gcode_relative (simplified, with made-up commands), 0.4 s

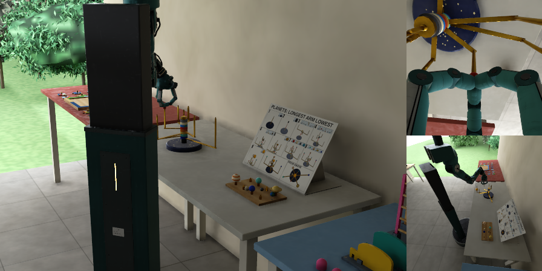R 569 122 203, 0 0 -100, -46 89 0, 0, tips 0 -7 135, 7 4 136, -6 4 136. Base. Camera -1693 -825 769, 91 30 -28, 32 -95 0

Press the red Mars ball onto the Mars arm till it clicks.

G91 G1 X-0.6 Y0.1 Z6.6 A0.0 B0.0 C0.0 S15.4
M100 (thumb) 0.0 6.8 -7.2
M100 (index) -9.3 -5.9 -11.6
M100 (middle) 8.4 -5.0 -11.7
